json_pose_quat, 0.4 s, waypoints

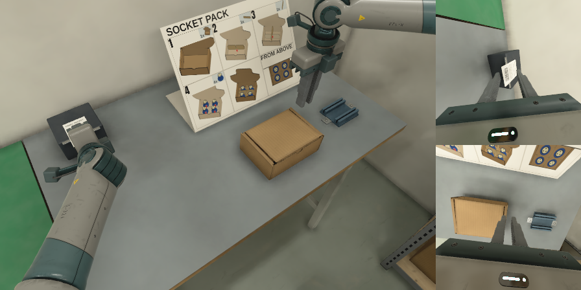R 694 -211 118, 0 0 -100, -1 -100 0, 16. L 932 329 86, 88 1 -47, 47 0 88, 47. Base. Camera 313 335 694, 52 -36 -78, -56 -83 0
{"right": {"position": [0.694, -0.211, 0.118], "rotation": [0.002, 1.000, -0.005, -0.001], "gripper": 0.016}, "left": {"position": [0.932, 0.329, 0.086], "rotation": [0.362, 0.605, 0.610, 0.363], "gripper": 0.047}, "base": [0.000, 0.000, 0.000]}

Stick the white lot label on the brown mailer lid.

{"left": {"position": [0.934, 0.330, 0.086], "rotation": [0.363, 0.607, 0.607, 0.362], "gripper": 0.007}}
